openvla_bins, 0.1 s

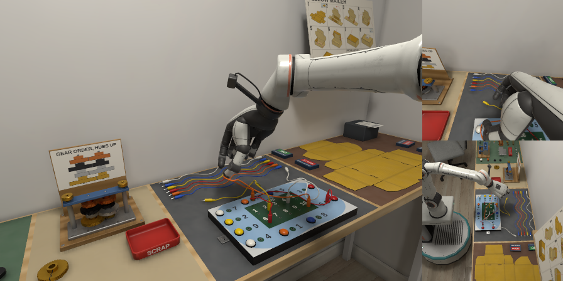R 35 75 681, -36 93 10, -16 -17 97, 38, tips 21 25 169, 21 108 169, 9 61 106, -14 57 93, -30 56 84. Base. Camera 419, -3 -95 -31

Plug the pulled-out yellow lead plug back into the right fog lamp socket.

131 130 122 117 129 122 68 128 129 127 128 128 128 128 128 128 128 128 128 128 128 128 128 128 128
